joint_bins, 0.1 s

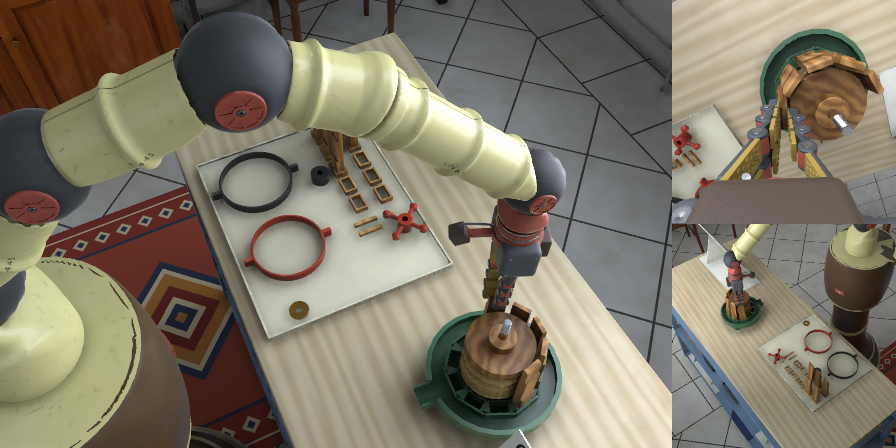R joints 28 41 19 73 -1 48 10, 639 -337 194, -1 0 -100, -62 -79 1, 8. Torso joints 382. Base. Camera 127 -645 1163, 34 48 -81, 78 -62 -5

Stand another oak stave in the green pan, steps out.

128 129 128 128 128 127 128 42 128 128 128 128
